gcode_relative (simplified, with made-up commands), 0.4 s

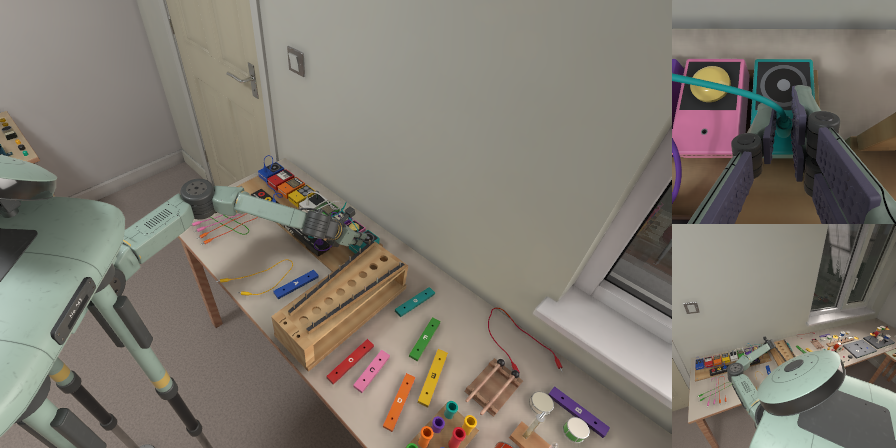R 602 -652 78, 51 -49 -71, -70 -72 0, 11. Base. Camera -392 -653 1108, 71 5 -70, 7 -100 -1

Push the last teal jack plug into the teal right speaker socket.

G91 G1 X-0.1 Y0.2 Z-3.3 A0.0 B0.0 C0.0 S6.3
